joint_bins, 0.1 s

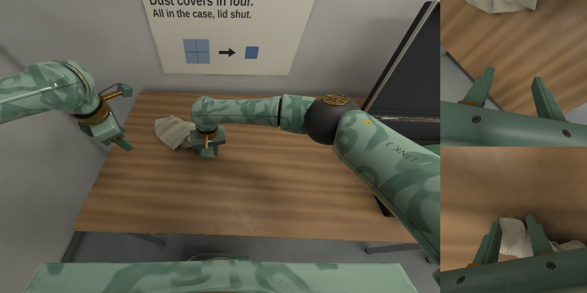R joints 84 -1 -103 67 106 -86 84, 489 42 22, 1 0 -100, -21 98 0, 37. L joints 87 64 -83 122 106 -102 34, 447 282 164, 19 1 -98, -81 -56 -16, 55. Torso joints 321. Base. Head 0 54. Camera 146 0 547, 58 0 -81, 0 -100 0

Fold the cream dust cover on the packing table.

128 128 128 128 128 128 128 85 128 128 128 128 128 128 128 127 128 128 128 128 128 128
